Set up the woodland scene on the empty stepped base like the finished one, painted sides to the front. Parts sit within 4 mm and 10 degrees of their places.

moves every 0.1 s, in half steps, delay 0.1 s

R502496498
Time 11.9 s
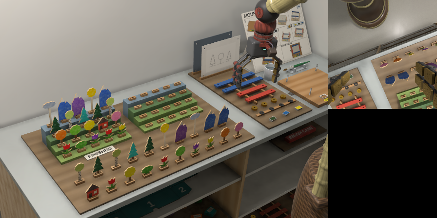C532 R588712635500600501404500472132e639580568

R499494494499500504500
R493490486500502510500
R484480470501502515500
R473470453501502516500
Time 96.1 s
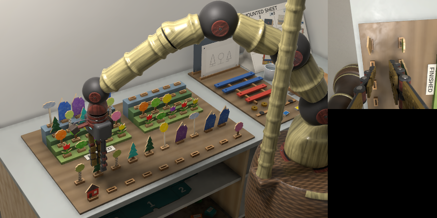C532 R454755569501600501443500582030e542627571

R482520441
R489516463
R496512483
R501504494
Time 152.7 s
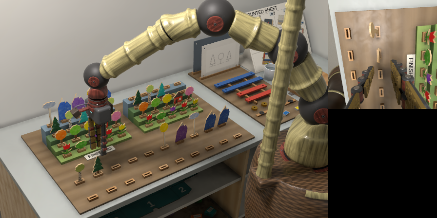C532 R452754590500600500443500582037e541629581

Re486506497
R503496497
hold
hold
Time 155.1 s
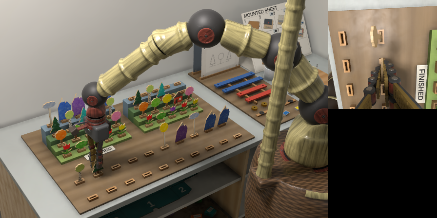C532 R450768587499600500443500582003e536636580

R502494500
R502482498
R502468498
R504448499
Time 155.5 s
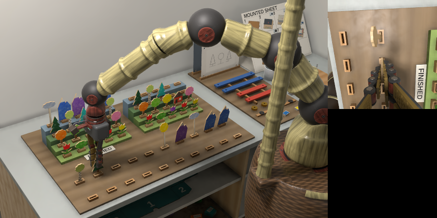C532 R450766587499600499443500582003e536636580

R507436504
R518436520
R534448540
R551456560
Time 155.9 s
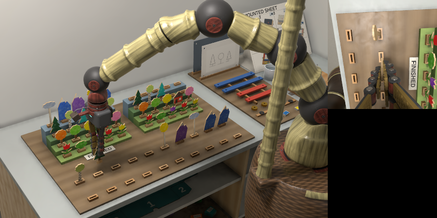C532 R453754591499600500443500582003e541629580

R559460576
R564464583
R564468583
R564472583502500498500
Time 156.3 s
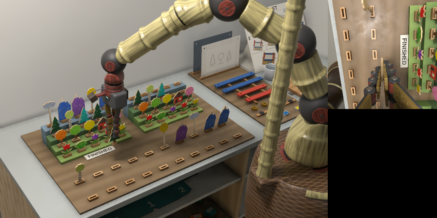C532 R465747607499600499443500582003e550619587

R562474585
R561476587
R561476589
R561478589
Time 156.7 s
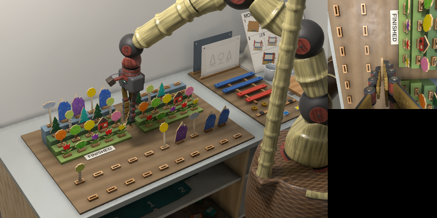C532 R479742626499600500443500582003e560613595

R560478591
R558480590
R557482590
R557484590
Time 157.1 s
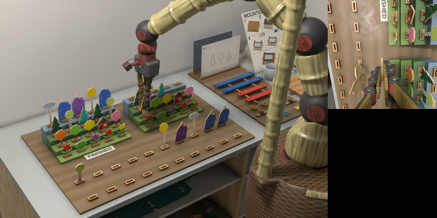C532 R491738646499600500443500582003e567610603

R556486592
R556486594
R553490595
R551492597
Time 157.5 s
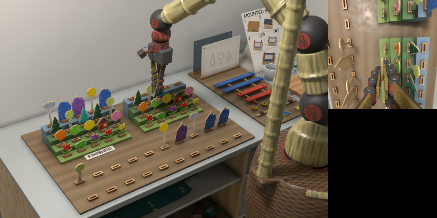C532 R503736667499600500443500582003e573609611

R549496596502500500500
R547502596
R543510595
R534524589
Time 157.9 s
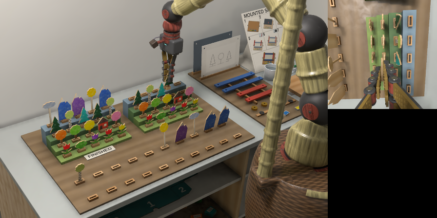C532 R514736688499600500443500582003e577612622

R525536577
R513548552
R504550529
R500540510
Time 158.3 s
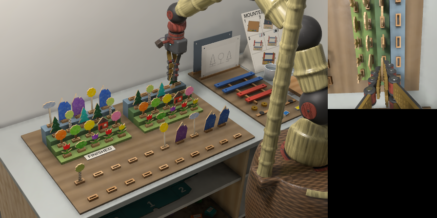C532 R518745703499600500443500582003e576620633

R500522500
R501508496
hold
hold
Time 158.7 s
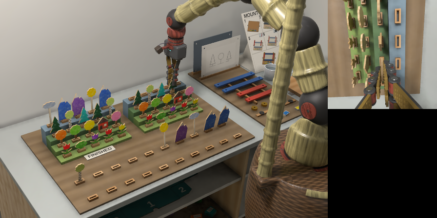C532 R518751704499600501443499582003e574624635

hold
R502504498
R502512498
R503514497
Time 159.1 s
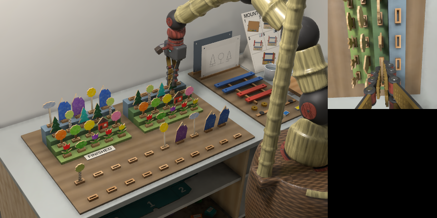C532 R517752704499600500443499582003e574624635

R503512497
R502508498
R504504499
R504500499502506500500
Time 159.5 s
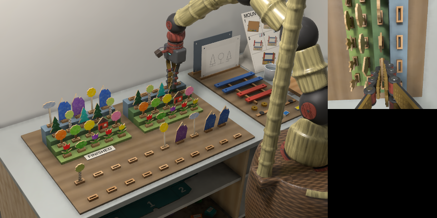C532 R517755704499600500443499582003e573626636

R502498498502512500500
R502496498
R502496498500504500500
hold
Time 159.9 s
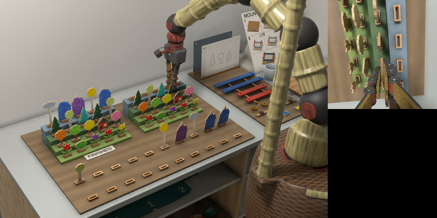C532 R517755704499600501447499585003e573626636

hold
R502496498500502500518
hold
hold
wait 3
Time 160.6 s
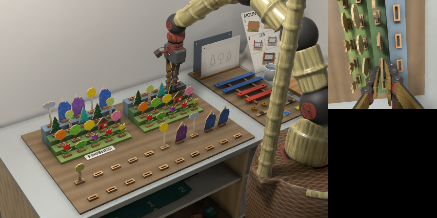C532 R517755704499600501447499585015e573626636

hold
hold
R502494498500500500513
R502484498
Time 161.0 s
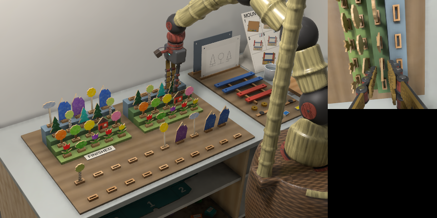C532 R517755704499600501448499585024e573626636

R502468498
R502446498500498502500
R500430498
R491430492
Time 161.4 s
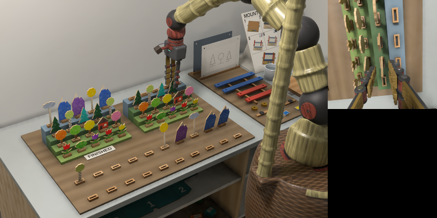C532 R517749704499600501447499585031e575623634

R475446482
R455464460
R440478438500498498500
R435488421
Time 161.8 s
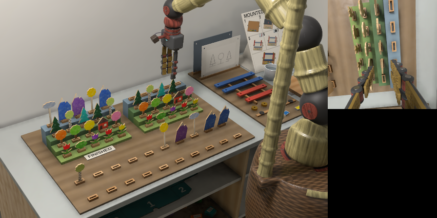C532 R512738700499600501447499585037e574618630

R436496415
R439502411
R441506412498498502500
R443508412
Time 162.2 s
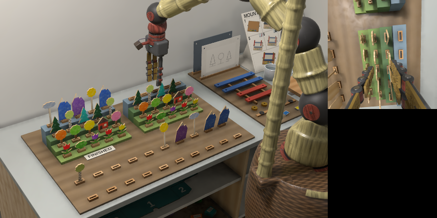C532 R497737682500600501446499584037e568617621

R443510410
R444510408
R446512409
R446512409500498502500
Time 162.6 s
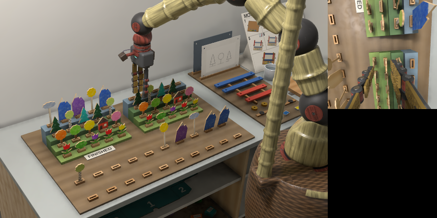C532 R484740663500600501445499584037e561618613

R448512409
R448512407
R448512407
R448512407
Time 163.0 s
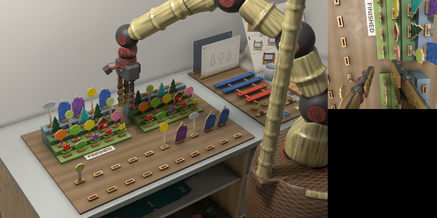C532 R471744643499600501445499583037e554620604

R450512408498498502500
R453512406
R451510406
R451512406
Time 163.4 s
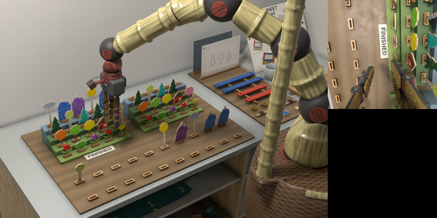C532 R459747623499600500444500583037e547624596

R453512406500498500500
R455510405
R453508404
R454508406
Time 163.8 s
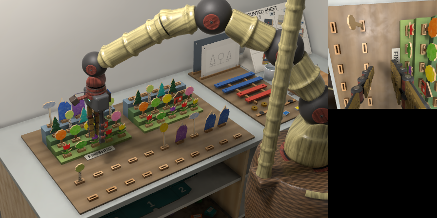C532 R448750602500600500443500582037e540630586

R460508412
R467506423498498502500
R474504439
R484504460
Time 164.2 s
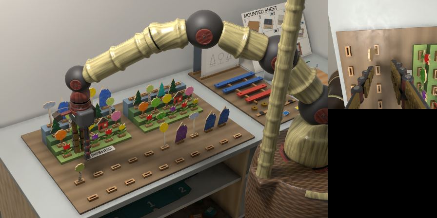C532 R438753583500600500443500582037e534637577

R493504476
hold
R503498497
hold
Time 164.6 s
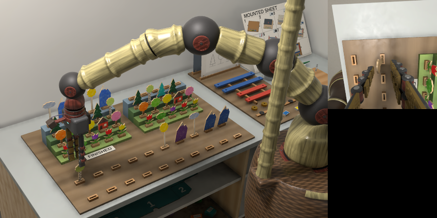C532 R436754577500600500442500582037e532639574

R502496498
R502498498
R502506498
R504516499
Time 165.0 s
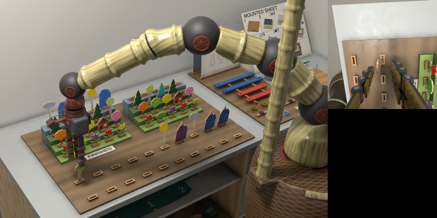C532 R436755577499600499442500582037e532640574

R504526501
R502530500
R502524498
R504512499
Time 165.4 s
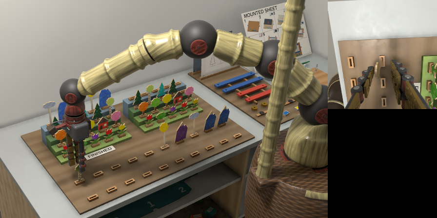C532 R435761577500600499442500582037e530643574

R504502499
hold
hold
R502496498500500500463
hold
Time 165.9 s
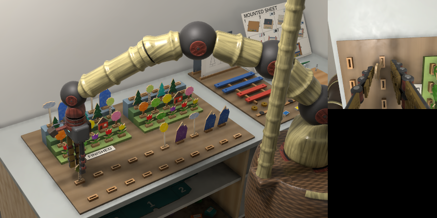C532 R436762577499600499442500582037e530644574

hold
hold
hold
hold
hold
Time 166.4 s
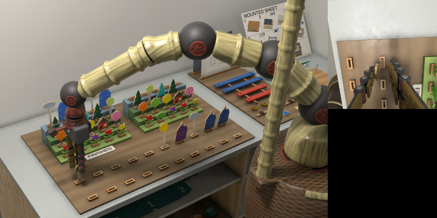C532 R436762577500600499442500582026e530644574

hold
hold
hold
hold
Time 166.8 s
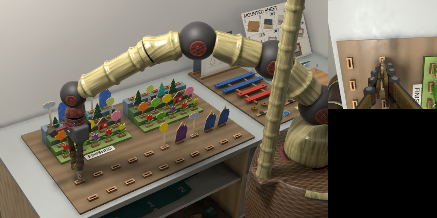C532 R436762577500600499442500582004e530644574

hold
R504490499
R502476498
R502456498
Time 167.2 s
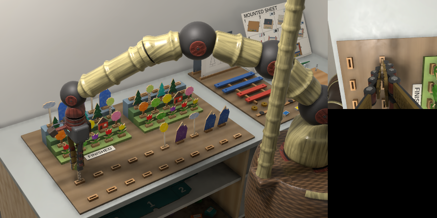C532 R436762577500600499442500582003e530643574

R504438501
R516434512
R535442530
R555456551
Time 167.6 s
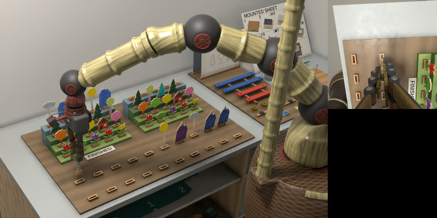C532 R437751578499600499442500582003e533637575

R570464566
R576472574
R577478578
R577482578502500498500
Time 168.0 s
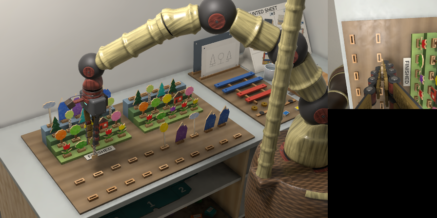C532 R450744592499600499442500582003e544624581

R577484578
R577484578
R579486580
R577486582
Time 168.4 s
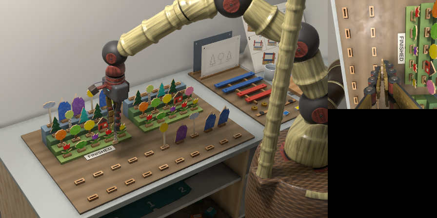C532 R467741609499600499442500582003e555616589

R575486581
R572486583
R572486583
R572484585
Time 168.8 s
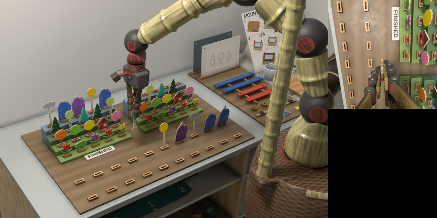C532 R483739627499600499442500582003e565610596

R570484586
R567484588
R567486588
R563484589
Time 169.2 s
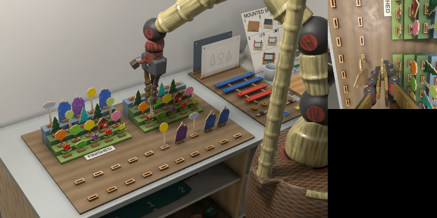C532 R498736646499600499442500582003e573607603

R560482591502500500500
R558482594
R555482596
R551484597
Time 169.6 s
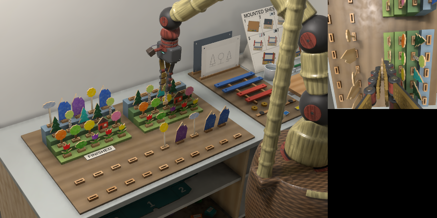C532 R511733666498600500442499582003e580606611

R549488598
R546492600
R542498601
R536508600
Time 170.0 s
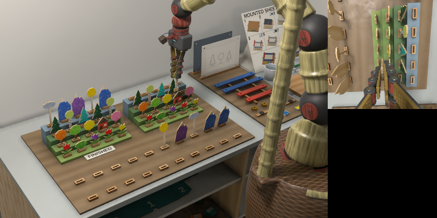C532 R522731688499600499442500582003e583609621

R533524595
R525540577
R516550548
R507544524
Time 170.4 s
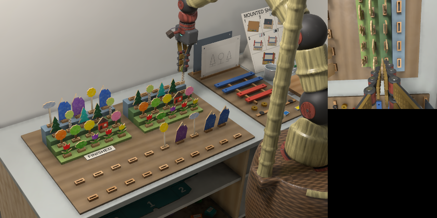C532 R529737709499600499442500582003e583617634

R505530507
R502516498
hold
R502498498
